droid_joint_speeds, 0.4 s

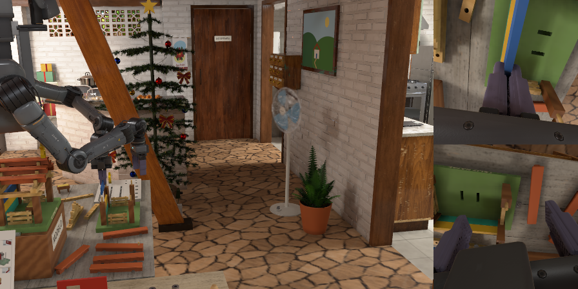R joints 27 -12 -24 77 2 -107 25, 534 -4 1080, 0 0 -100, 0 -100 0, 94. L joints 71 32 -105 101 -69 -20 49, 395 146 997, 0 0 -100, 95 -31 0, 7. Torso joints 648. Base. Camera -35 -1899 1692, 44 86 -25, 89 -46 -1

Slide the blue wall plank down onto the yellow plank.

[0.00, 0.00, 0.00, 0.00, 0.00, 0.00, 0.00, 0.00, -0.05, -0.04, -0.10, -0.13, 0.15, -0.02, -0.08, 1.00, 0.000, 0.000, 0.000, 0.000]
